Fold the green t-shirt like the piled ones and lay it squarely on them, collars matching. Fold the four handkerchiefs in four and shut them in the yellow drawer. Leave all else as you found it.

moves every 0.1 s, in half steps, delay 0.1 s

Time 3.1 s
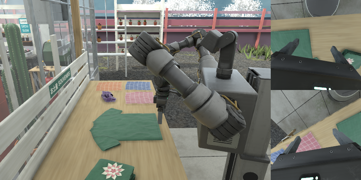C520 R554627605500600500474500403110e611532604 L533624482500600500474500403110e506524433

hold
L494494492500498500500
L484486479500492500500
L468474462500486500500
L454464446500480500500
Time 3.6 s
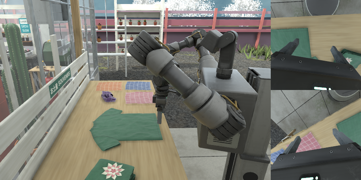C520 R554627605500600500474500403110e611532604 L530621478500600500479500402110e505523427

L445458437500476500500
L444456433500476500500
L445456435500476500500
L445456437500476500500e506480410
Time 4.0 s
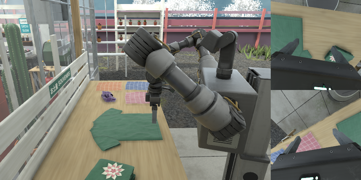C520 R554627605500600500474500403110e611532604 L518612465500600500496500400110e503519408

L445458437500476500500
L445456435498476501500
L445458437498476501500
L443456436500476500500
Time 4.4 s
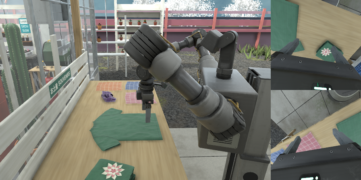C520 R554627605500600500474500403110e611532604 L507604452500600500513500401110e505516390

L445456437500476500500
L445458437498476501500
L453464444498478501500e523490454
L463472457500484500500e525486467
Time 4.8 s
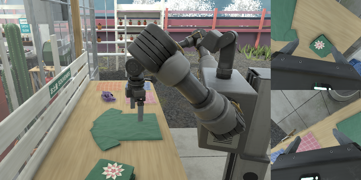C520 R554627605500600500474500403110e611532604 L496595439500600500530500404110e509515377

L478482475500490500500e521486484
L491490489
hold
hold
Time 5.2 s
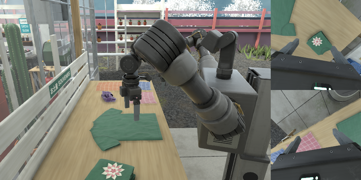C520 R554627605500600500474500403110e611532604 L493593435501600501534500406110e512514374

hold
B500500499
B501500490
B502500476
R503500501 L499500503 B503500460
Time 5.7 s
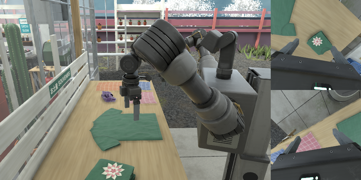C520 R556626606500600500472500404110e615532604 L493593437500600501532500405110e509514378

L501500506 B504500446
B505500436
R503500501 B506500431
R503500501 B506500430
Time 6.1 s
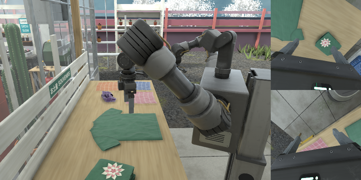C520 R581627613500600500457500410110e640532601 L489593458500600500516500401110e494514398

B505500432
B504500440
B504500450
R499498498 B503500463
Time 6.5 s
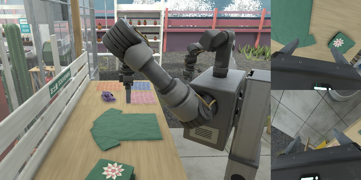C520 R610627616500600500440500420110e665532593 L490593482500600500496500400110e483514420

R497498497 B502500478
R495498498 L497500497
L498500495
hold
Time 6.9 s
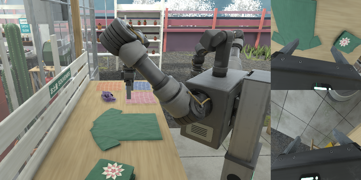C520 R618627616500600500435500424110e669532591 L491593488500600500491500400110e482514425

hold
hold
L497508497502492499497
L490518493503484497492
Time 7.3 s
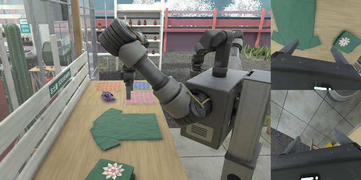C520 R618627616500600500436500424110e669532591 L491593488500600500491500400110e481514424

L484530488504476494500
L478536486506468493495
L478540486507466492500
L478540486507464492495
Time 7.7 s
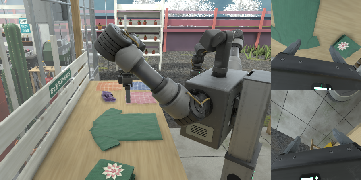C520 R617626616500600500436500423110e669532591 L487599485504600504510504401097e475521419

L479538487507464492500
L478540486507464492494
L478540486507464492500
L476540486507464492495
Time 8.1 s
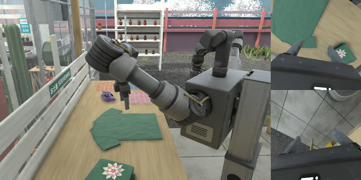C520 R617627616500600500436500424110e669532591 L483607483508599511535508407086e469529412

L476540486507464492500e482536464
L476540486507466492495
L478538486507466492500
L478538486506464493495
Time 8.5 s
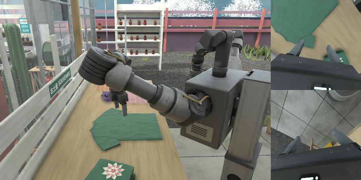C520 R617626616500600500436500424110e669532591 L478616480510598518558509419076e465538405

L476538486506464493500
L476540486507466492494
L476540486507466492500
L476540485507464492495
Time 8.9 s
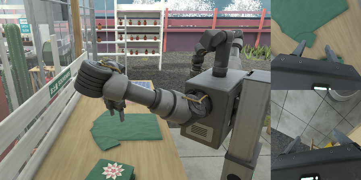C520 R617627616500600500436500424110e669532591 L473624477510596526577509437065e463546397

L476538485508464494500
L476538486508464494495
L476538486506464493500e500532470
L475540487506466493495e500530471
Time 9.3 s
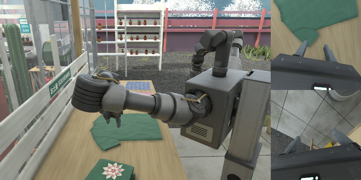C520 R617626616500600500436500424110e669532591 L468632474507594533591508460055e462554390

L475540487507466492500e501532469
L476538485507464492494
L476538485507464492500
L476538486507466492500
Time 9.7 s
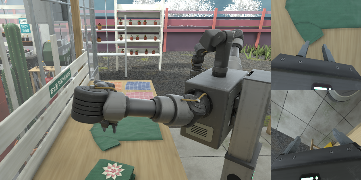C520 R617626616500600500436500424110e669532591 L463640471503592538599504484044e462561384

L479532487506472495500
L485522491503478497500
L493512494502488499500
L497504499502496499497
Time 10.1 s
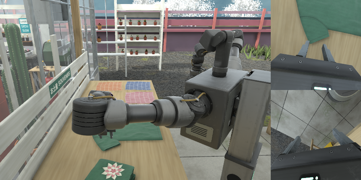C520 R617626616500600500436500424110e669532591 L459646469499591542600500503044e463566381

hold
hold
hold
hold
hold
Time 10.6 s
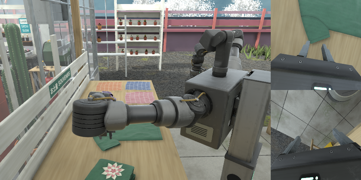C520 R617626616500600500436500424110e669532591 L459646469499591542600500503041e463566380

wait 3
R502504499499500503500
R504508498498502505500
R505512498496504506500
R506516495495504509500
R506520493494504511500
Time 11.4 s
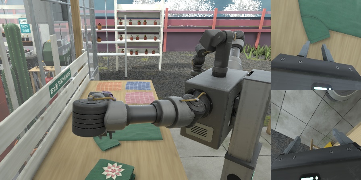C520 R618628616497600498434496425110e673536592 L459646469499591542600500503041e463566380

R505526491492504512500
R501532488491502515500
R495536485488502518500
R488542479487502521500e544578505
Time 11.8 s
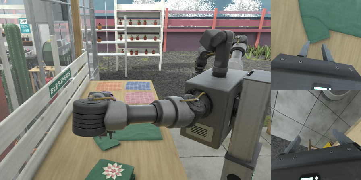C520 R619634614487599493434486426110e681546592 L459646469499591542600500503041e463566380

R480546476486500522500e541592508
R467550471486498524500e533598509
R454552466485494524500e521600513
R439552457484490527500e507608515
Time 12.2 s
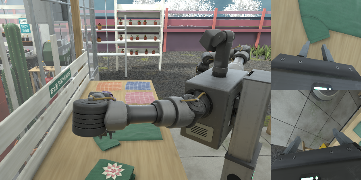C520 R614644608471594483438468429110e688565594 L459646469499591542600500503041e463566380

R424550448482488528500e495614518
R408544442483484530500e480614520
R394538434483480530500e460620522
R381524426485476531500e440610527
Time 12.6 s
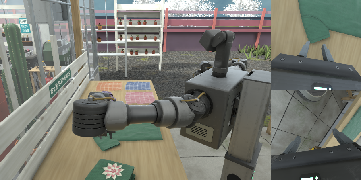C520 R597654597455583467454447429110e684590598 L459646469499591542600500503041e463566380

R375518416487470530500e424606525
R366504407490466531500e403596528
R361490396492462530500e383584528
R363478386494458531500e367566527
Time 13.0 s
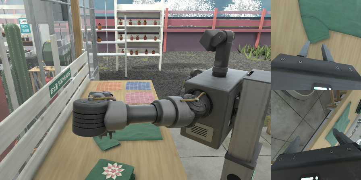C520 R571656579448569450483434427110e664610604 L459646469499591542600500503041e463566380

R370468381498454529500e355548523
R382460373501452528500e346528518
R392454366507448525500e335508513
R408452364511448526500e331488503
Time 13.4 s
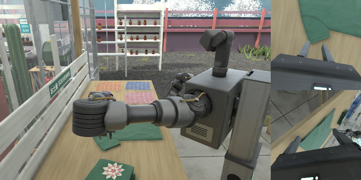C520 R545650553456559432521434428110e632617608 L459646469499591542600500503041e463566380

R424452363517446523500e333468494
R442456366521446521500e334452482
R458462372524446520500e341434473
R473472381527448516500e351422461
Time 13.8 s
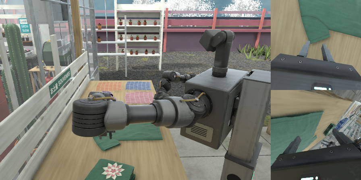C520 R530640525474562426558449437110e598607604 L459646469499591542600500503041e463566380

R484480391529450516500e362410452
R493490402533450516500e373404441
R503500418535454515500e389408433
R507506433536456512500e401408426
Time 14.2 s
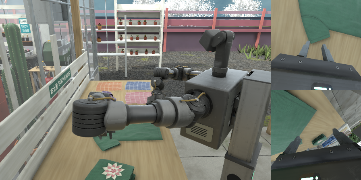C520 R527637503492576435583470454110e571588592 L459646469499591542600500503041e463566380

R510512449537460510500e417406421 Le500502500
R511518462537462510500e428408418
R512522473537466510500e441414417
R511520484536470508500e451420415
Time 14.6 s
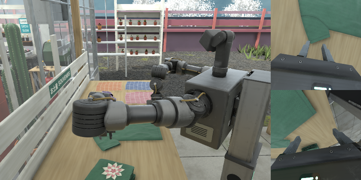C520 R529640493501590457595486474110e556570575 L459646469499591542600500503041e463566380

R509520496534472507500e461432419
R508518503532474508500e469440422
R505518506529478507500e476450432
R504516509527482506500e481456434
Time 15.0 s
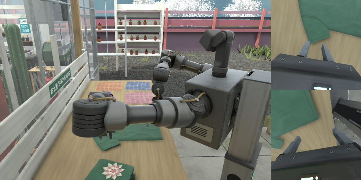C520 R531645492502598480599496491110e549557560 L459646469499591542600500503041e463566380

R501512513523486503500e487464447
R501510513519488503500e491472456
R500506511514490502500e494478463
R500504509512492501500e495484469
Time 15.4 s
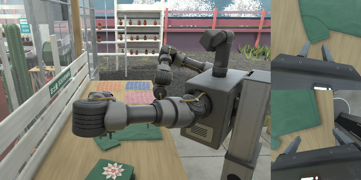C520 R531647494501600495600499501110e547551550 L459646469499591542600500503041e463566380

R500502504507496501500e496490482
hold
hold
R501500502
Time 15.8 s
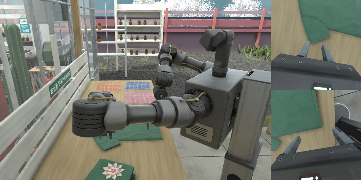C520 R531648495500600500600500503110e547550548 L459646469499591542600500503041e463566380

hold
R500500500
R500502500500500500486 L501502502
R500510500 L500508504
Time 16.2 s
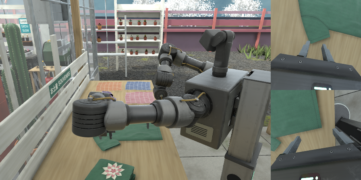C520 R531648495500600500600500503110e547550548 L459647469499591542600500503041e463566380

R500518500500500500460 L500518509
R500526500500500500463 L499526513
R500530500500500500460 L498532516
R500534500501500502464 L499534518498502501500
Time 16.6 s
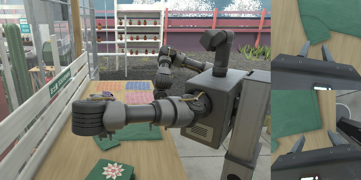C520 R531653495500600500600500503063e545554547 L459651471499591542600500503041e461568384

R501534502 L498534516
R501534502 L499534518
R500534500 L498534516
R500534500 L499534518
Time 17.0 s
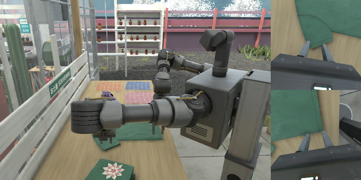C520 R531660496500600500600500503042e544559547 L458659475499591541600500502041e459570389

R501532502 L498532516
R500524500500500500500 L499526513
R500516500 L500516509
R500508500 Le499514498
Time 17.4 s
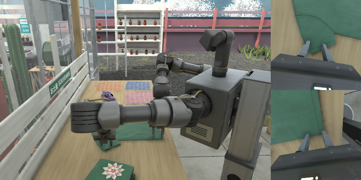C520 R531665496500600500600500503042e542564546 L458664478499591542600500502041e457573393

hold
hold
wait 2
L501502502
R500502500 L501504502
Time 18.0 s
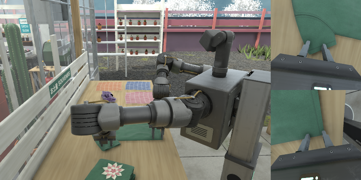C520 R531666496500600500600500503042e543564546 L458664478499591542600500502041e457575393

R500504500 L501504502
R500506500 L499504503
R500506500 L499504503
R502506499 L501504502
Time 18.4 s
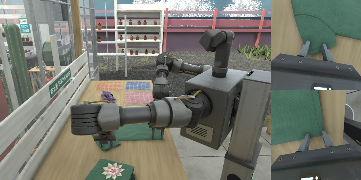C520 R531666496500600500600500503042e542565546 L458665478499591542600500502041e457575394

R502504499 L501504502
R501504502500500500494 L501504502500500500494
R498506501 L501504502
R498504501500500500490 L501504502500500500490
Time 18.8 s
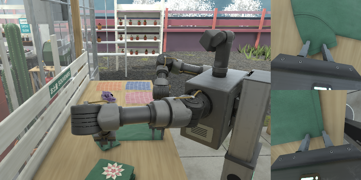C520 R531667496500600500600500503036e542565546 L458666478499591542600500502038e457576394

R496504500 L499506503500500500493
R494504501500500500492 L498504501500500500490
R494504501 L498504501
R495504502500500500493 L498506501500500500493
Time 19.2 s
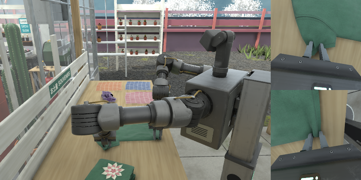C520 R530667495500600500600500503021e542565546 L458666479499591542600500502022e457576394

R494504501
R494506501500500500493 L499506498500500500493
R494506501500500500493 L500506500500500500493
R492504501 L499506498498500501495
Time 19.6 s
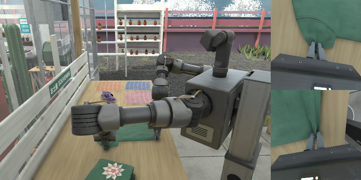C520 R530667495500600500600500503007e542566546 L458666479499590543600500502007e457576394

hold
hold
hold
R498506501
hold
R498504501
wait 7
R498500501496500502500 L498498501497498499500
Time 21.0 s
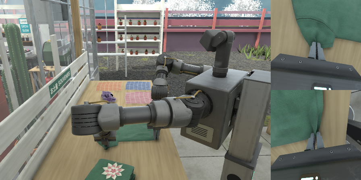C520 R529667495500600501600500503006e542566545 L458666479499591542600501502004e457576394

R498494501494500501500 L498486501495498498500
R498484505489502500500 L499468507493500499500
R501476506487502501500 L501456513491500500500
R501474508487500501495 L501452517491500500500
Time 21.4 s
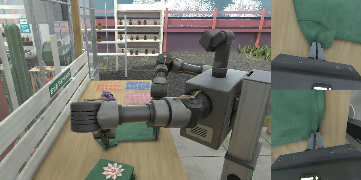C520 R528664496500600494600501503006e544565551 L458661480499592538600500503004e456572397

R502476510487500501500 L500454520490500498500
R501478513487500499500 L498458525490500498500
R500480515487500499500 L500460530491500500500
R499482518487500499500 L500464535489500500500
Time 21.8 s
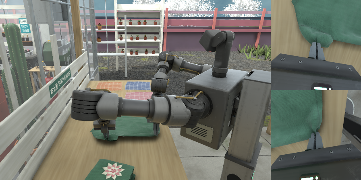C520 R528659499499599485600501503003e548563561 L458652485500595532600499503004e456565405

R502484519487500501500 L501468537489500500500
R503484521489500500500 L500470539492500501500e503464560
R501486522489500500500 L499474542492500501500
R501488522489500500500 L500478544491500500500
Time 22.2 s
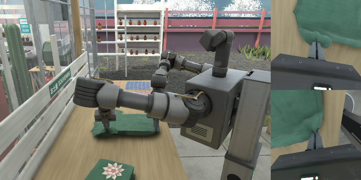C520 R529656503499597477600501502003e553563570 L458646493500597526600500504004e456558417

R501490522489500500500 L501482546491500500500
R500492524488500499500 L499484547494500501500
R500494524488500499500 L500486548494500501500
R500496524489500500500 L501492546491500500500
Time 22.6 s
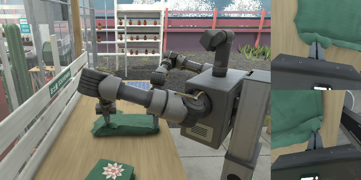C520 R529654507500595469600501502003e559565578 L458642503500598520600499504004e457554430

R501496526489500500500 L500496548491500500500
R501498526489500500500 L501500550492500501500
R502500523489500500500 L501502550492500501500
R502502523489500500500 L500504548494500501500
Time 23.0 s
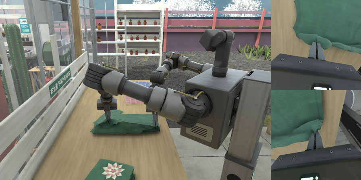C520 R529654513499592462600502502003e565567585 L458642513500599514600500504004e461554445

R501502526489500500500 L499506547494500501500
R500504524489500500500 L499512547491500500500
R502506523489500500500 L499516547491500500500
R502510523487500499500 L501518546492500501500
